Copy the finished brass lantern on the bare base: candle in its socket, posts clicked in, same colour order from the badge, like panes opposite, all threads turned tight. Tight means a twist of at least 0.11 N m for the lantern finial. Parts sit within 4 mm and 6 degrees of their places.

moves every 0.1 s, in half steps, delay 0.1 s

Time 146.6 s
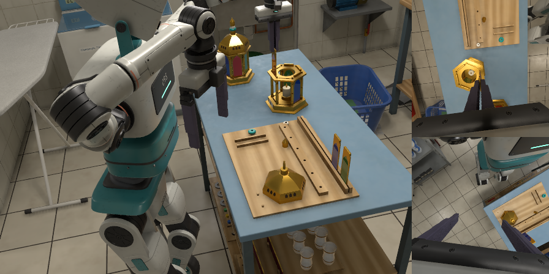C536 R485651462500600500549500587128e432601411 L543687637500600500403500478006e473637656

L500578500
L500570500
L500562500
L500546500
L498530500
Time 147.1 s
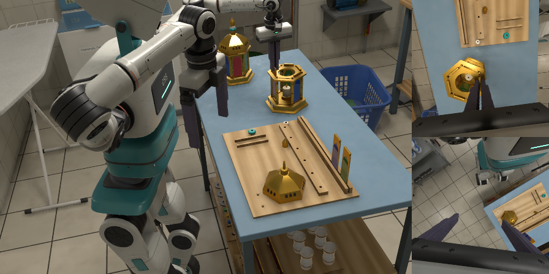C536 R485651462500600500549500587128e432601411 L543706637500600500403500478006e471642658

L500520500
L500514500
L500508500
hold
hold
hold
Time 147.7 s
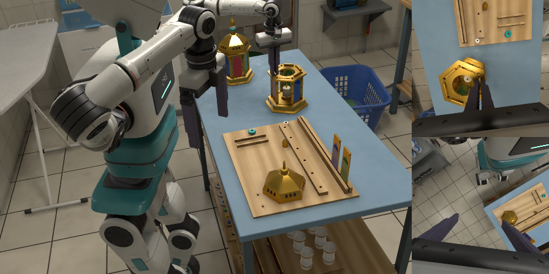C536 R485651462500600500549500587128e432601411 L543711637500600500403500478006e471643658

L500500500500500500518
hold
hold
hold
hold
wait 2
